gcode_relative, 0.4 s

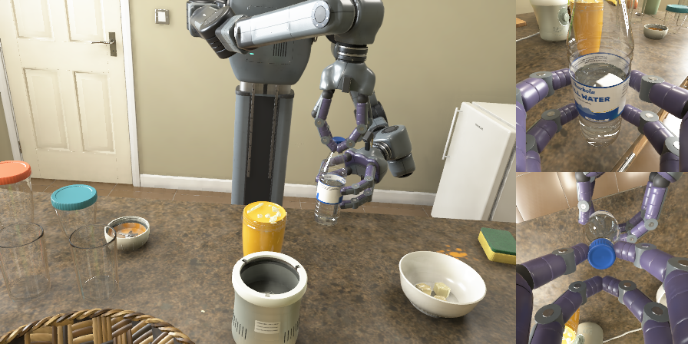R 712 157 215, 0 0 -100, 24 97 0, 23, tips 21 -21 175, 22 21 175, -22 6 175, -22 -6 175. L 682 168 80, 66 -69 -28, -72 -69 0, 55, tips 22 34 175, 22 -39 176, -22 -36 176, -22 32 175. Camera 1575 -28 530, -91 1 -42, -2 100 6

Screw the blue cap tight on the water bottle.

T1 G91 G1 X-0.7 Y-1.7 Z0.1 A-0.1 B-0.1 C-6.1 S8.5
T2 G91 G1 X0.0 Y0.4 Z0.1 A0.3 B-0.3 C0.5 S39.6
